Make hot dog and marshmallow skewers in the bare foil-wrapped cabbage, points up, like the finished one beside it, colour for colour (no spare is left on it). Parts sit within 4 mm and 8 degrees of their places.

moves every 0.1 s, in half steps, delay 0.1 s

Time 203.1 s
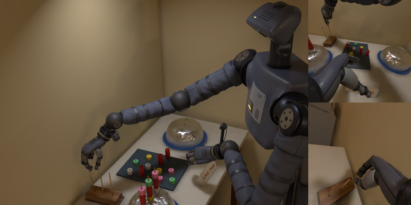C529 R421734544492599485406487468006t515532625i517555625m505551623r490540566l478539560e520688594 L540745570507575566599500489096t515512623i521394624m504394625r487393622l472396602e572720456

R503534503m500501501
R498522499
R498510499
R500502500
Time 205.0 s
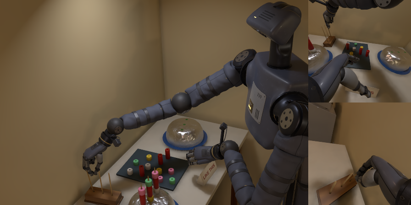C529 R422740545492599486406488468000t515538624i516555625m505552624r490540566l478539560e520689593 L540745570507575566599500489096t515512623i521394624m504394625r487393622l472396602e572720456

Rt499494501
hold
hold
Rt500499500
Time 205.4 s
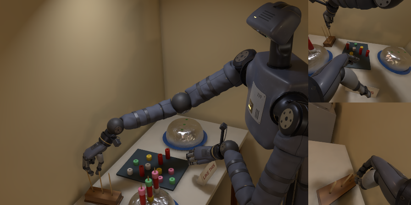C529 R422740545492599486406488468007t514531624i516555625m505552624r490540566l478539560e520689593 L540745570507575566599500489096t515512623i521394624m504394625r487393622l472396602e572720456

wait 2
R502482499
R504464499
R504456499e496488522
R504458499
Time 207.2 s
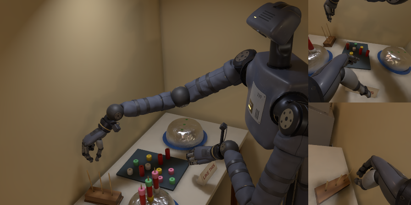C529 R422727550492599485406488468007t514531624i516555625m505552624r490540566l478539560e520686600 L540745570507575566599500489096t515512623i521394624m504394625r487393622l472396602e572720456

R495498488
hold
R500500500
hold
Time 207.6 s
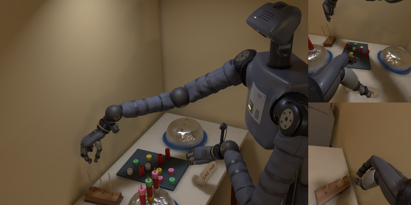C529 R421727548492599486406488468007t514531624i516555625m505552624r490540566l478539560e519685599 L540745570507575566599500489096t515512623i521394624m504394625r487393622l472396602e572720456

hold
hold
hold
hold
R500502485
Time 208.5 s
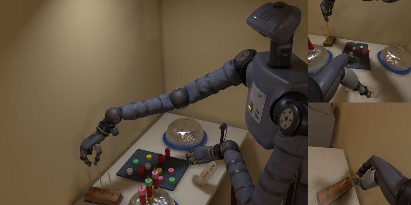C529 R421728543492599485406488468007t514531624i516555625m505552624r490540566l478539560e519685595 L540745570507575566599500489096t515512623i521394624m504394625r487393622l472396602e572720456

R501508496
R500514500
R498520501
R496526499
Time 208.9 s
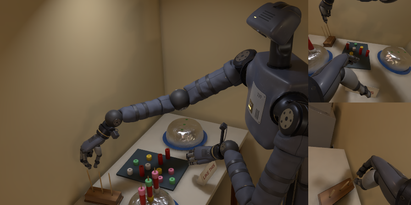C529 R421730542492599486406488468007t514531624i516555625m505552624r490540566l478539560e519686594 L540745570507575566599500489096t515512623i521394624m504394625r487393622l472396602e572720456

R498532499
R499534502
R503534505
R501530504 L500500500
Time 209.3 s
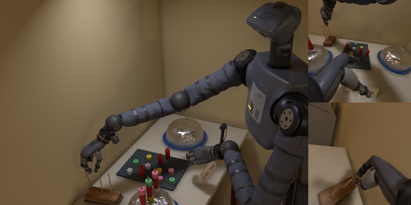C529 R421737542492599486406488468007t514531624i516555625m505552623r490540566l478539560e519687592 L540745570507575566599500489096t515512623i521394624m504394625r487393622l472396602e572720456

R499520502
R498510501
hold
hold
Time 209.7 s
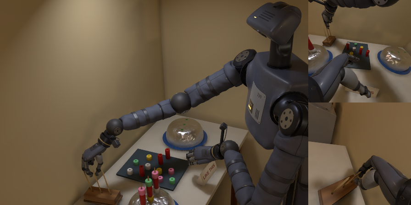C529 R421740543492599486406488468007t514531624i516555625m505552624r490540566l478539560e520688591 L540745570507575566599500489096t515512623i521394624m504394625r487393622l472396602e572720456

hold
hold
hold
Rt500503500
hold
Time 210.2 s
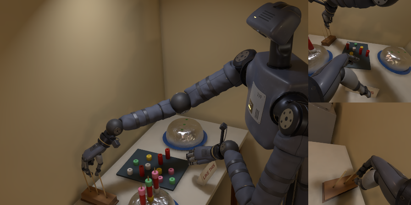C529 R421740543492599486406488468006t514532624i516555625m505552624r490540566l478539560e520688591 L540745570507575566599500489096t515512623i521394624m504394625r487393622l472396602e572720456

Rt500504500
Rt500504500
Rt501505500
Rt501506499
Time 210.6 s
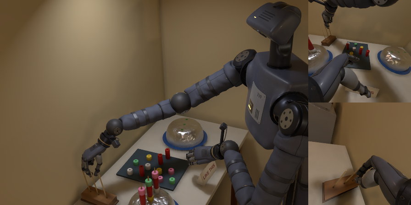C529 R421740543492599486406488468001t515537624i516555625m505552624r490540566l478539560e520688591 L540745570507575566599500489096t515512623i521394624m504394625r487393622l472396602e572720456

hold
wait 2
Rt500495500
hold
Rt500494500
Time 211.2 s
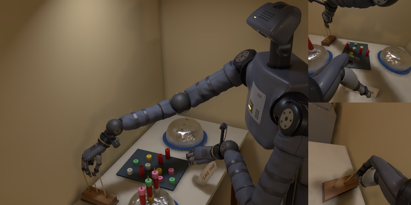C529 R421740543492599486406488468000t516539624i516555625m505552624r490540566l478539560e520688591 L540745570507575566599500489096t515512623i521394624m504394625r487393622l472396602e572720456

Rt499494501
hold
hold
hold
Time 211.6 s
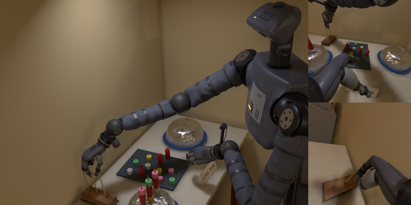C529 R421740543492599486406488468007t515532625i516555625m505552624r490540566l478539560e520688591 L540745570507575566599500489096t515512623i521394624m504394625r487393622l472396602e572720456

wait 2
R502482499
R505464497
R505456497
R506456500
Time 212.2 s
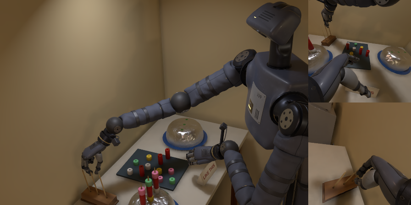C529 R422736542492599486406488468007t515532625i516555625m505552624r490540566l478539560e520687593 L540745570507575566599500489096t515512623i521394624m504394625r487393622l472396602e572720456

R504460507
R500466515
R497476526
R495486532
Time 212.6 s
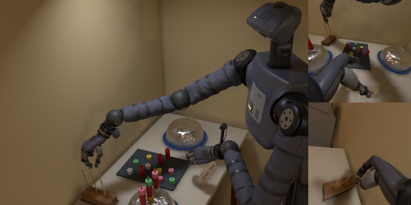C529 R422728545492599486406488468007t515532625i516555625m505552624r490540566l478539560e519686597 L540745570507575566599500489096t515512623i521394624m504394625r487393622l472396602e572720456

R496496522
hold
R500500500
hold
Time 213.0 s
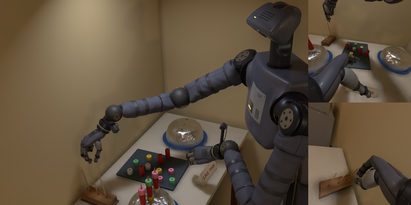C529 R421727548492599485406488468007t515532625i516555625m505552624r490540566l478539560e519686599 L540745570507575566599500489096t515512623i521394624m504394625r487393622l472396602e572720456

hold
hold
R495502488
R490506476
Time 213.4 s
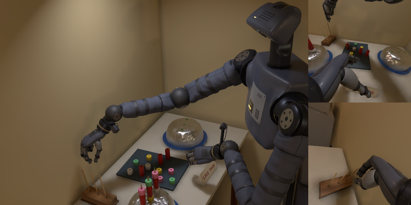C529 R421727548492599485406488468007t515532625i516555625m505552624r490540566l478539560e519685598 L540745570507575566599500489096t515512623i521394624m504394625r487393622l472396602e572720456

R489506474
R491506479
R495504488
R497506495
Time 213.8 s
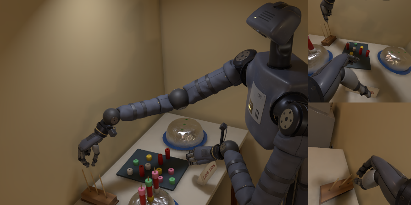C529 R419728543492599486406488468007t515532625i516555625m505552624r490540566l478539560e518684593 L540745570507575566599500489096t515512623i521394624m504394625r487393622l472396602e572720456

R498514501
R500520500
R500528500
R498530499
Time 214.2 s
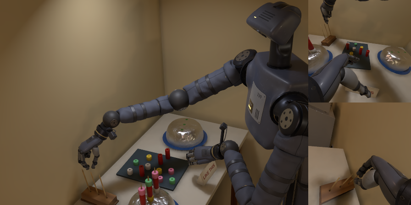C529 R419732543492599486406488468007t515532625i516555625m505552624r490540566l478539560e518685591 L540745570507575566599500489096t515512623i521394624m504394625r487393622l472396602e572720456

R501534502
R505534504
R503528503
R500518500
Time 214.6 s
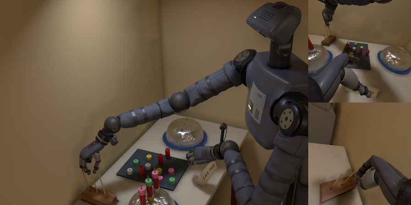C529 R419739544492599485406488468006t515532625i516555625m505552624r490540566l478539560e519687590 L540745570507575566599500489096t515512623i521394624m504394625r487393622l472396602e572720456

R500510500
hold
hold
R500500500
Rt500504500
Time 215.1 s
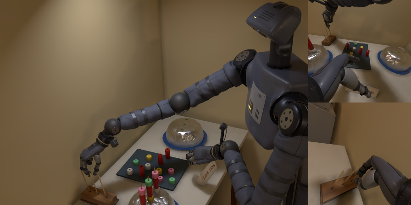C529 R419740544492599486406488468006t515532625i516555625m505552624r490540566l478539560e519687589 L540745570507575566599500489096t515512623i521394624m504394625r487393622l472396602e572720456

hold
Rt500505500m500501501
Rt501506499
Rt501506499
hold
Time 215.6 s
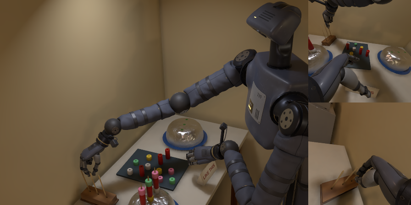C529 R419740544492599486406488468000t515539624i516555625m505552624r490540566l478539560e519687589 L540745570507575566599500489096t515512623i521394624m504394625r487393622l472396602e572720456

Rt500502500
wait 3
Rt500497500
hold
Rt500496500
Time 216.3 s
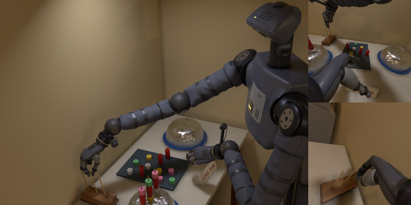C529 R419740544492599485406488468000t515540624i516556625m505552624r490540566l478539560e519687589 L540745570507575566599500489096t515512623i521394624m504394625r487393622l472396602e572720456

Rt500495500
Rt499495500
Rt499495500
hold
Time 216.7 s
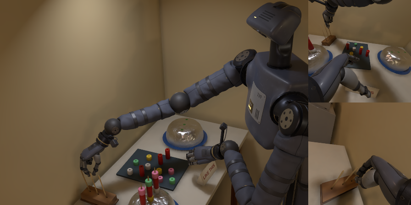C529 R419740544492599485406488468004t515534624i516556625m505552624r490540566l478539560e519687589 L540745570507575566599500489096t515512623i521394624m504394625r487393622l472396602e572720456

hold
hold
hold
hold
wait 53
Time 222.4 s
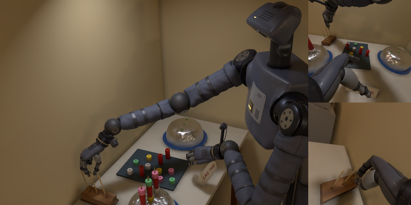C529 R419740544492599485406488468007t514532624i516556625m505552624r490540566l478539560e519687589 L540745570507575566599500489096t515512623i521394624m504394625r487393622l472396602e572720456

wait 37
R500490500
R500480500
R500470500
R500464500e494488515
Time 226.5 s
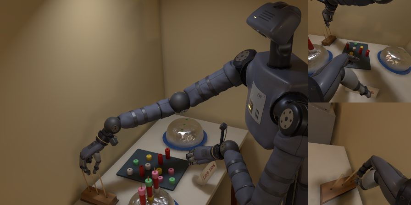C529 R419737544492599485406488468007t514532624i516556625m505552624r490540566l478539560e518686591 L540745570507575566599500489096t515512623i521394624m504394625r487393622l472396602e572720456

R498456501e493484517
R496452505500504500500
R492464508500516500500
R486482513500526500500
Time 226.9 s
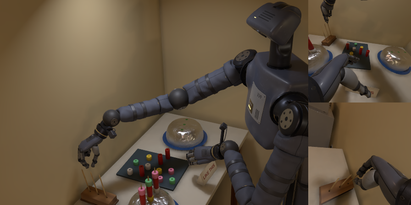C529 R418728545491599486405488473007t514532624i516556625m504553624r490540566l478539560e517684593 L540745570507575566599500489096t515512623i521394624m504394625r487393622l472396602e572720456

R484494512500532500500
R484496514500532500500
R486496513500526500500
R489496509500520500500
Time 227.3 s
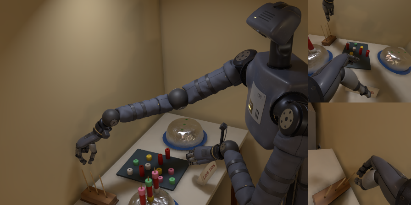C529 R415727548489599488401488494007t514532624i516556625m504553624r490540566l478539560e517683591 L540745570507575566599500489096t515512623i521394624m504394625r487393622l472396602e572720456

R495498505500512500500
hold
hold
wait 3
R491502489
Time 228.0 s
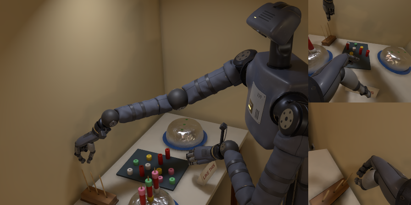C529 R414726548488599488401488499007t514532624i516556625m504553624r490540566l478539560e516682590 L540745570507575566599500489096t515512623i521394624m504394625r487393622l472396602e572720456

R481506480
R480506476
R484508481
R490506491
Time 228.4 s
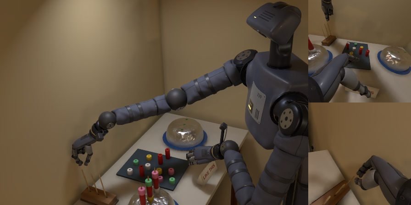C529 R410728544488599488401488499007t514532624i516556625m504553624r490540566l478539560e514678582 L540745570507575566599500489096t515512623i521394624m504394625r487393622l472396602e572720456

R495506496
R500512500
R502520501
R504528501
